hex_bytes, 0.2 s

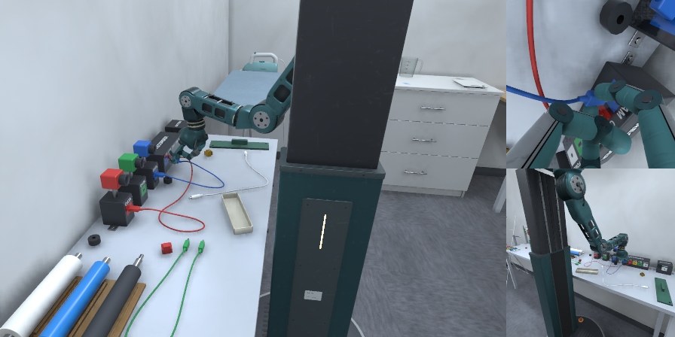R -250 544 1136, -52 85 13, -82 -53 19, 24, tips 0 29 106, 12 7 151, -15 9 153. Base. Camera 596, 2 45 89, 100 -4 0

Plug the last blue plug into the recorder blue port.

80A82E82E800800800F07800800800800800800800800800800800800
